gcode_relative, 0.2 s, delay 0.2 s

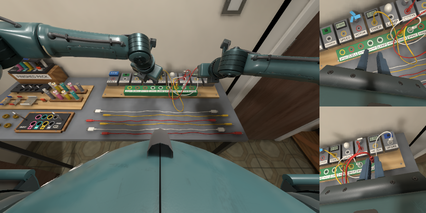R 542 -203 149, 71 -1 -70, -1 -100 1, 10. L 519 38 142, 49 -9 -87, -48 -86 -18, 23. Base. Head 0 52. Camera 105 0 469, 62 0 -79, 0 -100 0

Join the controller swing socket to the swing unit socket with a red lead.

T1 G91 G1 X3.6 Y4.1 Z-23.7 A0.0 B0.0 C0.0 S0.0
T2 G91 G1 X-20.8 Y49.1 Z1.9 A5.4 B3.8 C-1.9 S23.1
